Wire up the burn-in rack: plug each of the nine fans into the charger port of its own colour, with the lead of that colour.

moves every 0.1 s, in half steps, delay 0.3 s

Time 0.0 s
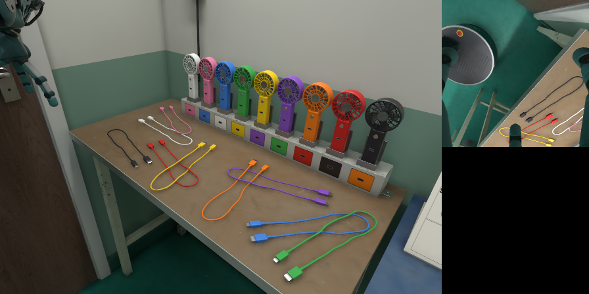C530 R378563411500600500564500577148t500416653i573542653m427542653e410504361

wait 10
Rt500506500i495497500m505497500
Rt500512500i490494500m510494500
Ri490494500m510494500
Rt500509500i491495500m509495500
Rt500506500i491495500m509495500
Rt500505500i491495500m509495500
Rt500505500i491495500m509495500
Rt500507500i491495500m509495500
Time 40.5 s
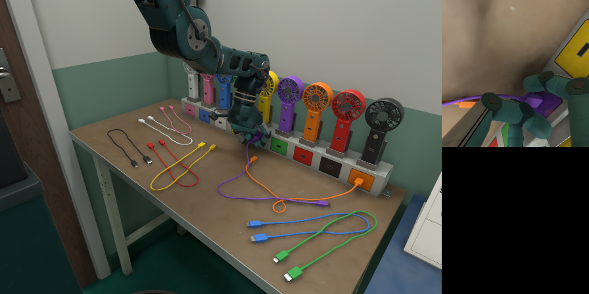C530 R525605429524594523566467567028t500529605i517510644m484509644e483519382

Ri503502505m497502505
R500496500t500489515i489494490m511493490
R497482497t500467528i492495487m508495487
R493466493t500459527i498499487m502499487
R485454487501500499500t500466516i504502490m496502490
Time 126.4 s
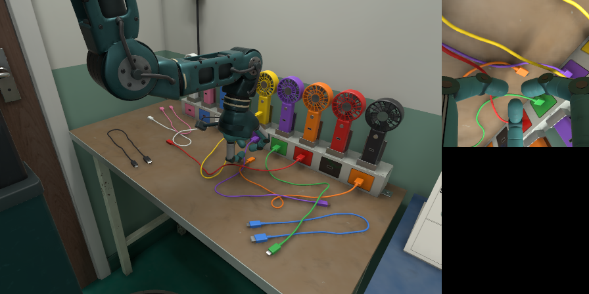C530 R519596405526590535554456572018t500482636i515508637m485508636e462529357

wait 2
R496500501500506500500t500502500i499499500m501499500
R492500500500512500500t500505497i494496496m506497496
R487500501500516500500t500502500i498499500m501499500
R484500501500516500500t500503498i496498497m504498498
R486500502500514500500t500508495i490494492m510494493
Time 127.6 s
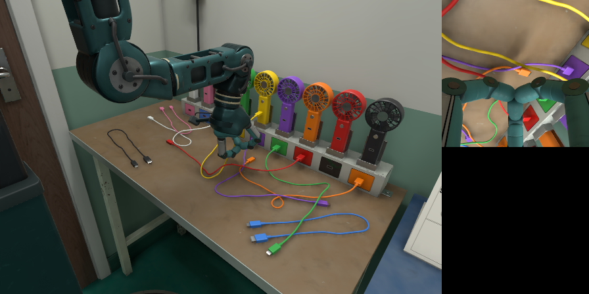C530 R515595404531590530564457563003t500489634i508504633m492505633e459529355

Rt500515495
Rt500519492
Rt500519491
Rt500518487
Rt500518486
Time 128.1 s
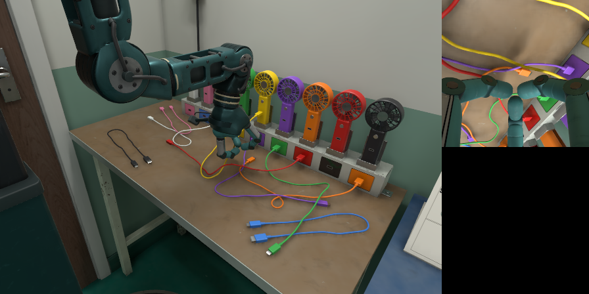C530 R515595404531590530564456563006t500490636i510506636m489506636e459529355

Rt500517485
Rt500515485
Rt500511488
hold
hold
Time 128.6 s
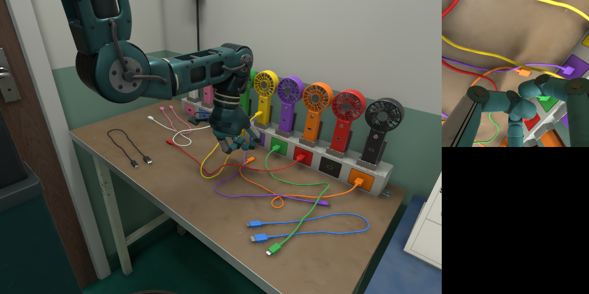C530 R515595404531590530564456563013t500518619i511506637m488507636e459529355

R506508503
R511516509
R518524513
R521530516t500500498
R521538516
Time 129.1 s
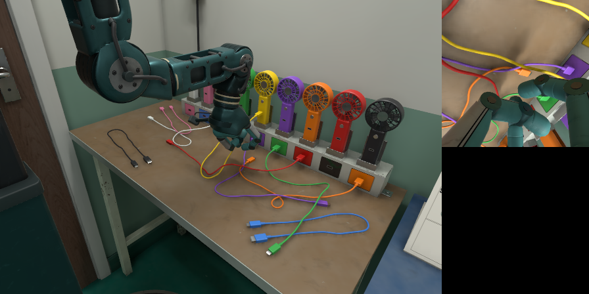C530 R516595405531590530564456563020t500529607i511506637m489507636e460529355

R519544515
R514538512
R510528507
R504520504t500500501
R500514500
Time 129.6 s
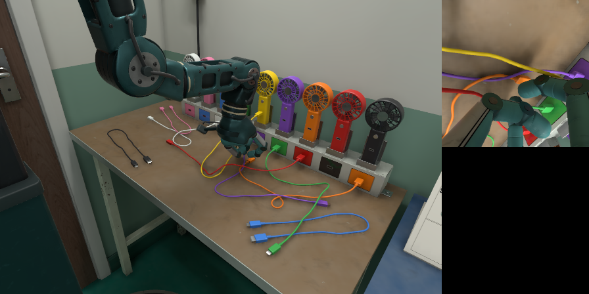C530 R521604409531590530564456563020t500529605i511506637m489507636e466528360

R497508497t500500502
R496508496t500500501
R497510497
Rt500500498
hold
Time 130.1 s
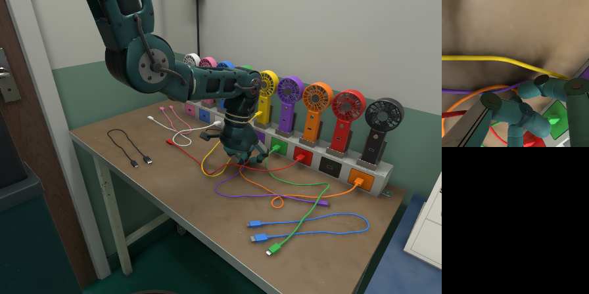C530 R522609410531590531564456563020t500529606i511506636m489507636e468528362

R499506499
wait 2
Rt500500501
Rt500500502
hold
Ri492495501m508495501
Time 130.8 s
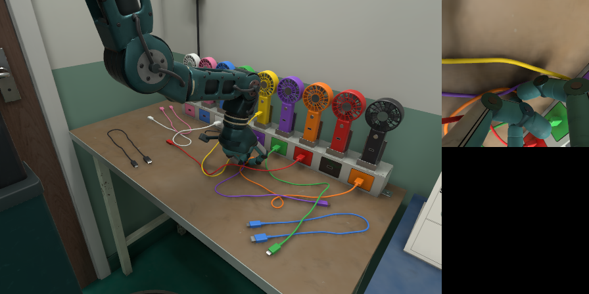C530 R521609409531590531564456563019t500529605i510506634m489507636e468528362

Rm513492488
Rt500500498i491495501m513492487
Ri488493489m513492487
Ri487493487m513493487
hold
R501504499m513493487
Rt500500501
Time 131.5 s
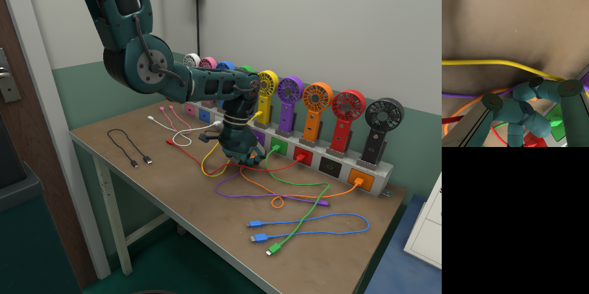C530 R521609409531590531564456563012t500529605i505503635m493504635e468528362

Rt500500502
Rm513493487
hold
hold
R500496497t500479521i503502503m498501502
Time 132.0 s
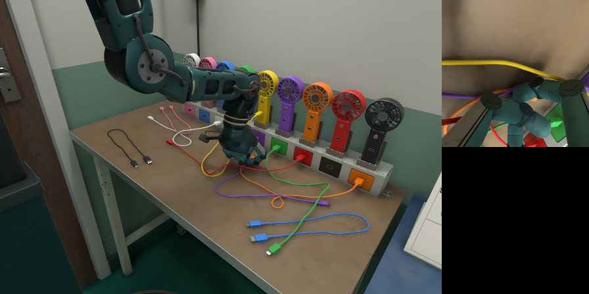C530 R521610409531590531564456563012t500529606i506503634m493504634e468528362

R497486497t500457529i509505503m493504502
R493474493i513507503m492505502
R489464488t500474513i509505501
R485458484t500485506i503502500
R483454485i499500500
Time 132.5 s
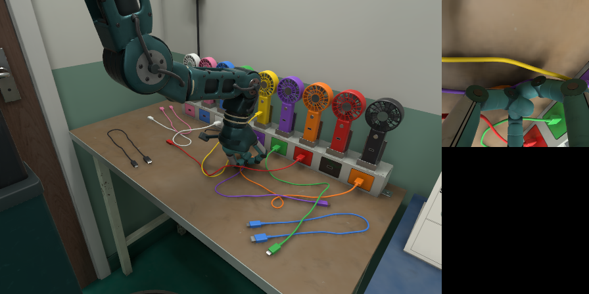C530 R521608409531590530564456563004t500505626i511506637m489506637e467528362

R483460485t500496501
R486468485
R492478491
R494486494
hold
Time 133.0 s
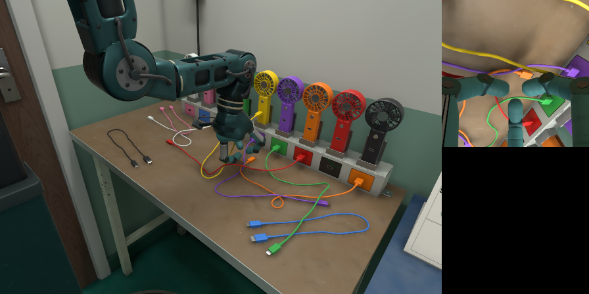C530 R517597405531590530564456563018t500483637i515509637m485509636e461529356

hold
hold
R500500503500498500500t500502500i498499500m502499500
R498500504t500505497i493496495m506496496
R498500504t500502500i498499500m502499500
Rt500503499i496498498m504498498
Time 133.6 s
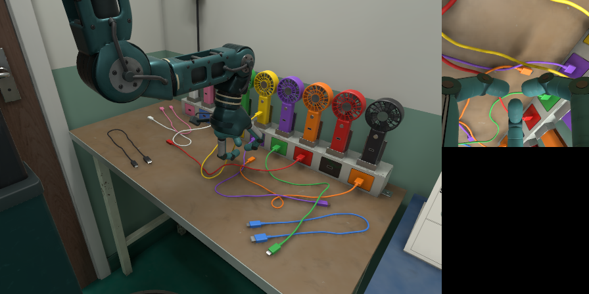C530 R516595404531590530564457563018t500483637i515509637m485509636e459529355

Rt500508495i490494493m510495493
Rt500501500i499499500m501499500
Rt500501509i497498499m503498499
Rt500509508
Rt500516498
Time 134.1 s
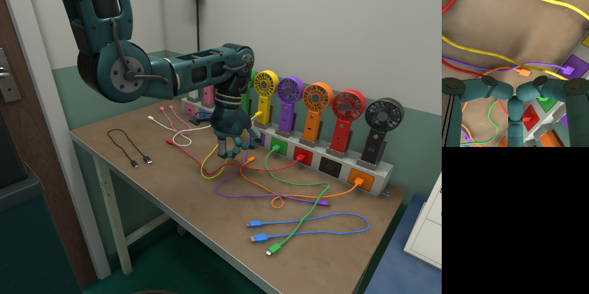C530 R516595405531590531564457564001t500490633i507504633m493504632e460529355

Rt500523482
Rt500523481i498499498
Rt500523480
Rt500522479m503498498
Rt500521478
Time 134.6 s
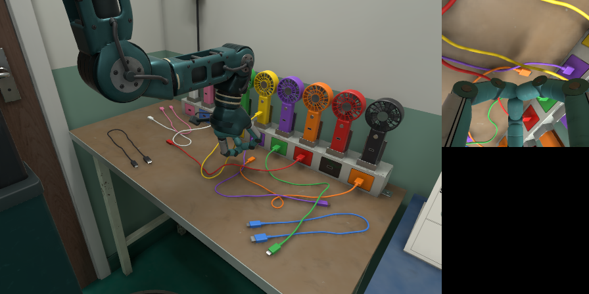C530 R516595405531590531564457564000t500497640i509505635m491505634e460529355

Rt500520477
Rt500519477
Rt500519477
Rt500519476
hold
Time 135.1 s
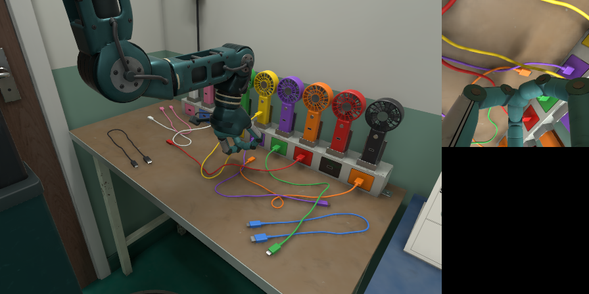C530 R516595405531590531564457564008t500509634i512507634m488507634e460529355

Rt500502492i498499502m502499502
Rt500466521i503502503m497502503
Rt500465522
Rm498501501
Rt500483508
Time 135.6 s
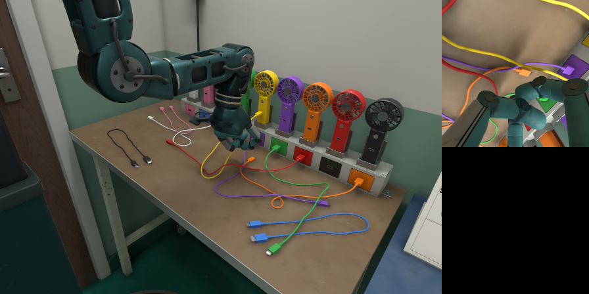C530 R516595405531590531564457564009t500517621i509505635m491505635e460529355

Rt500492504
hold
hold
hold
hold
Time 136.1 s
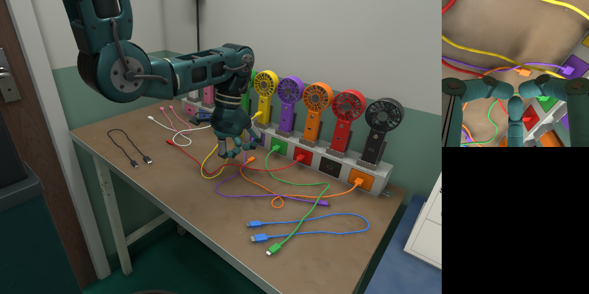C530 R516595405531590531564457564009t500488636i512507637m489507637e460529355

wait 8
Rt500509508
Rt500514502
Rt500520491
Rt500523481
Rt500522480
Rt500520479
Rt500517478
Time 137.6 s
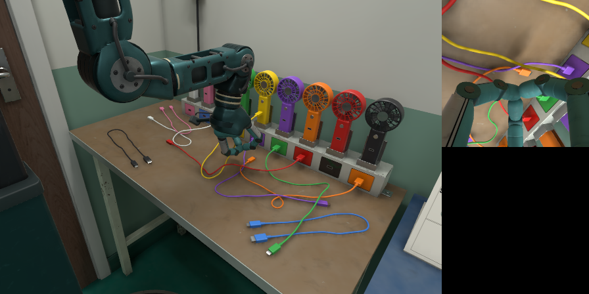C530 R516595405531590531564457564002t500501638i512507636m488507636e460529355

hold
hold
R504506504
R508514509t500501499
R512524513501498501500
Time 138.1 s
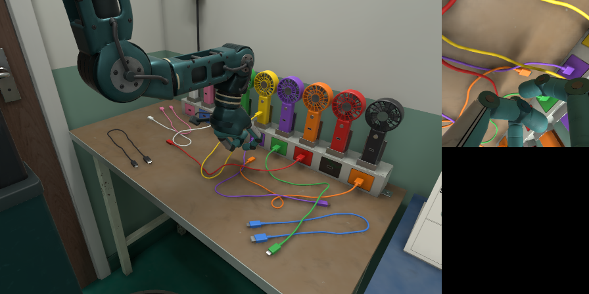C530 R516595405531590531564457564020t500528608i512507637m489507637e460529355

R515532516
R518540519t500500498
R517542517
R512536513
R507528507
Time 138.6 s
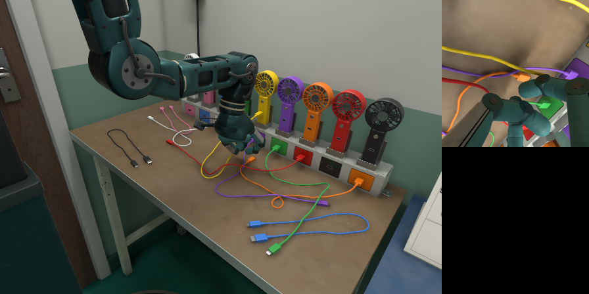C530 R519600408530590531563457564021t500530607i512507637m489507636e463529358

R503520503
R500514500t500500501
R500510500
R499508499t500500502
R499508499t500500501
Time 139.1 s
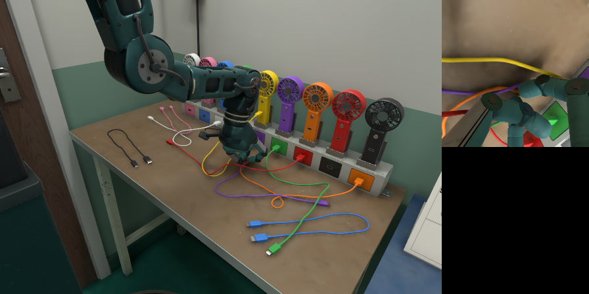C530 R521608410530590531563457564021t500529605i512507637m489507636e468528362

R499508499
Rt500500498
hold
hold
hold
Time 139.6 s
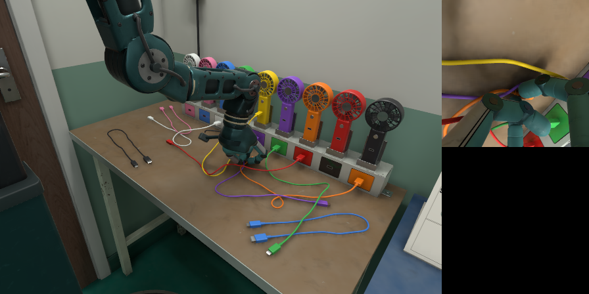C530 R521609410530590532563456564020t500529606i512507636m490506635e468528362

Ri492495501m508495501
Rt500500501i487492488
Rm509495501
Rt500500502i488493488m513492487
Rt500500501m513492487
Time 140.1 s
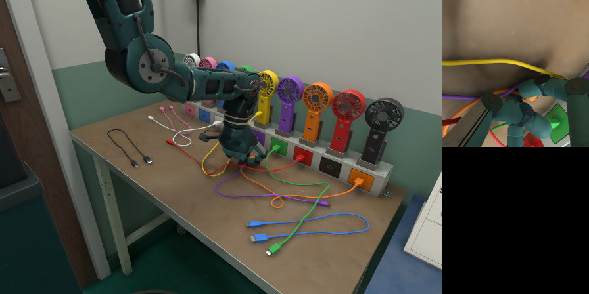C530 R521609410530590532563456564019t500530605i511506638m491505636e468528362

Rm513493487
Rt500500498m513493486
hold
hold
hold
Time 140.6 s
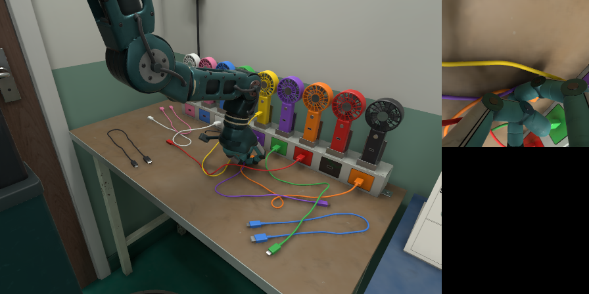C530 R521610410530590531563456564012t500530606i507504633m495503634e468528362

hold
Rt500500501
Rt500500502
hold
hold
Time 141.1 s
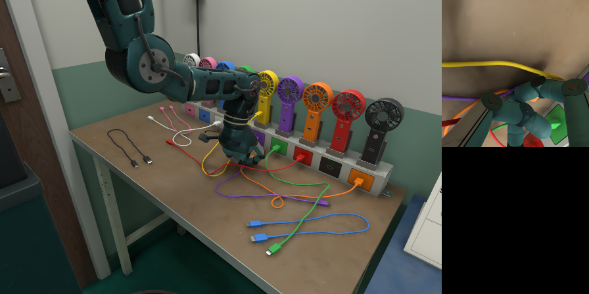C530 R521610410530590531563456564012t500530605i507504633m496503634e468528362

R499496499t500481520i501501504m496502503
R497486497t500460529i507504504m491505503
R493474493t500457526i510506504m490506502
R489464488m493504500
R485458484t500484505i503502499
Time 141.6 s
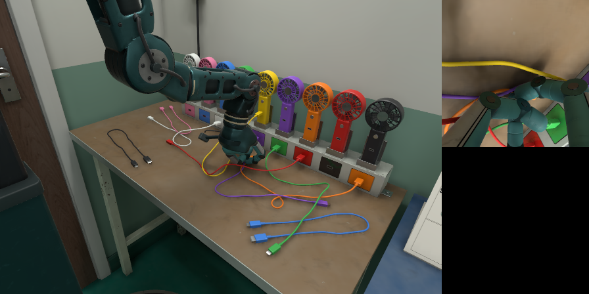C530 R521609410530590531563457564008t500522616i508504635m494503635e468528362

R485454484t500495501i500500499
R485460484
R488466487t500499501i499499500
R492478491
R494488494
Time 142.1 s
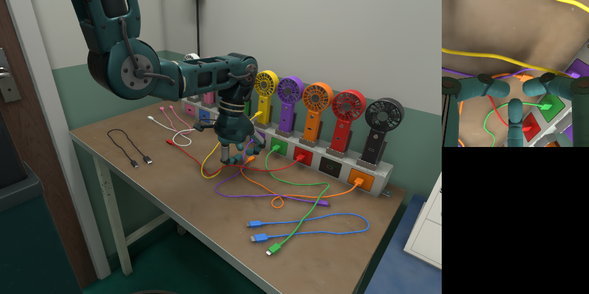C530 R518599407530590531563456564018t500484636i516509637m485508636e463529358

R497494497
hold
hold
hold
Rt500509508
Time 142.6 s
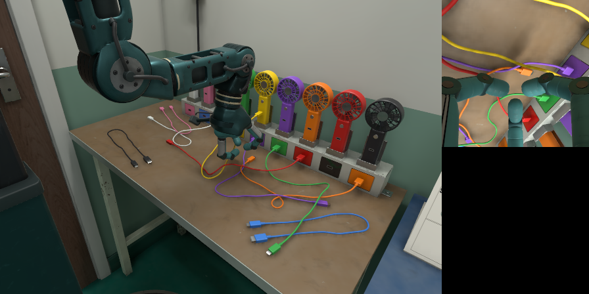C530 R516594405530590531563457564018t500483637i515509637m485508636e460529355

Rt500512504
Rt500519494
Rt500523483
Rt500522482
Rt500519482
Rt500517482
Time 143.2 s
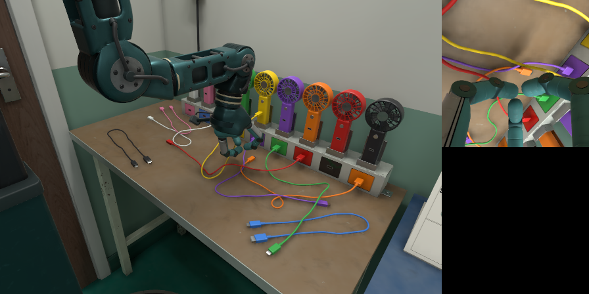C530 R516595405530590531563457564007t500498637i515509637m485508636e460529355

Rt500514484
hold
hold
R507502507
R515504516
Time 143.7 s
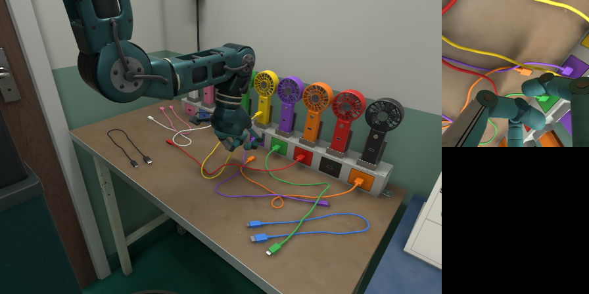C530 R516595405530590531563457564024t500527610i515509637m485508636e460529355

R525508526
R530510535
R534516539499498499500t500500498
R534524536499496499500
R519538520
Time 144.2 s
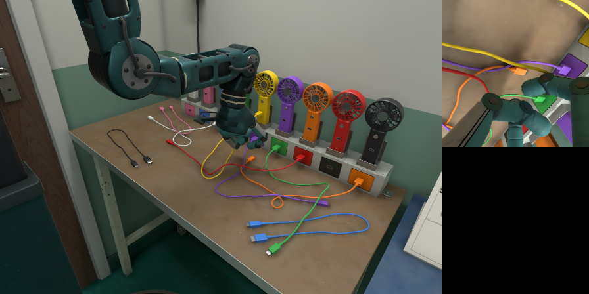C530 R519596409530590531563456564026t500529607i515509637m485508636e463529358

R501548501500496500500
R490546490
R490536490t500500501
R494526494
R497518497t500500502
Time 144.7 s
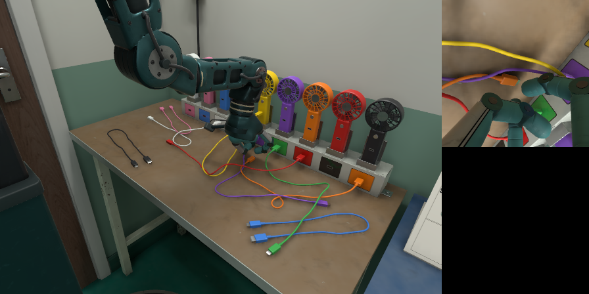C530 R524605414530590532561457566026t500529605i515509637m485508636e471527365

R497512497t500500501
R493506493
R490502490t500500498
R488502487
R490502490
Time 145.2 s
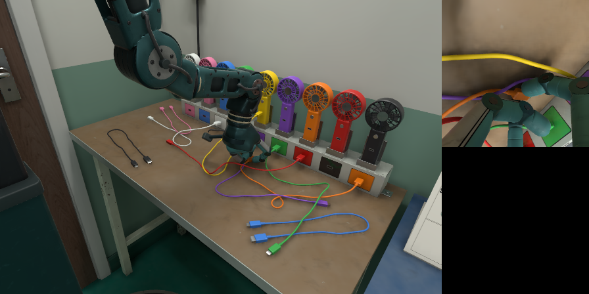C530 R523610413530590532561456566026t500529607i515509637m485508636e471527365

R494502494
hold
Rt500500501
hold
Rt500500502
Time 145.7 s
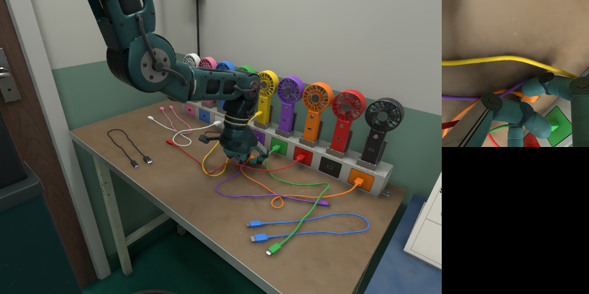C530 R521610411530590532561456566026t500529605i515509637m485508636e468527363

Rt500500501
R499500499
Rt500500498
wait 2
Ri492495502m508495502
Rm513493490
Rt500500501i492495502m513492488
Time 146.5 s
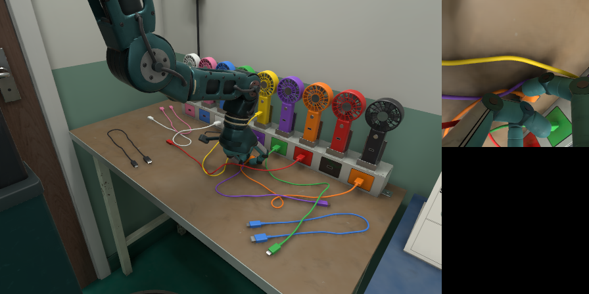C530 R521610410530590532561457566026t500530605i516509637m485508636e468527363

Rt500500502i487493493m514492488
Ri486492488
Ri489494489
Ri489494490
Rt500499500i488493490
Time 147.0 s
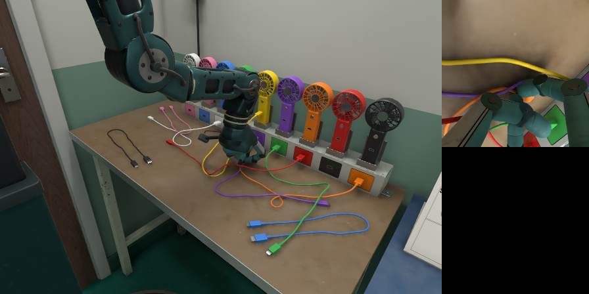C530 R521609411530590532561456566012t500530606i509505638m498501627e468527363

Rt500499500
Rt500499500i488493489
hold
hold
R499496499t500476525i500500499m492505510
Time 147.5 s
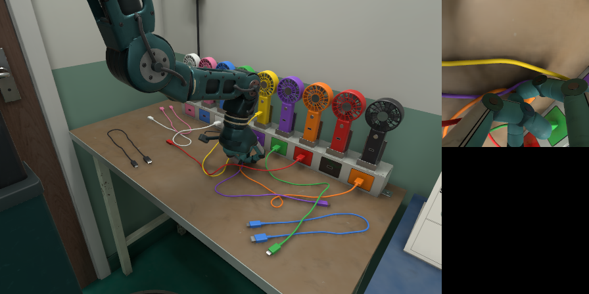C530 R521610411530590532561456566011t500530604i509505637m499501627e468527363

R496486496t500454533i506503500m487508510
R493472493t500457529i507504499
R490462490t500471515
R488458487t500488505i502501500
R485456484m499501500
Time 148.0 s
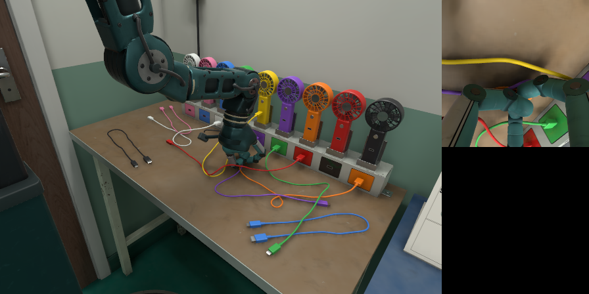C530 R520608410529590532561457566003t500504627i512507637m489506637e467528362

R485460484
R488466487
R492478491
R494486494
hold
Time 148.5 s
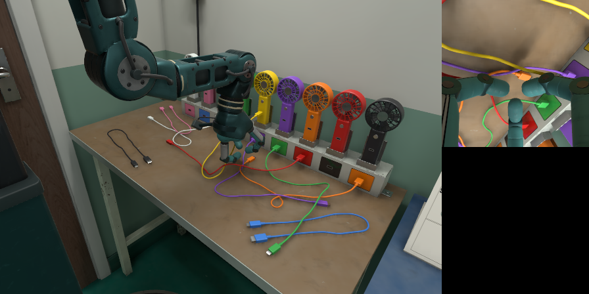C530 R517597406530590532561457566018t500483637i515509636m485508637e462529357

hold
hold
R500500500500506500500t500504500i496498500m504498500
R499500501500510500500t500505497i494497496m506496496
Rt500502500i498499500m502499500
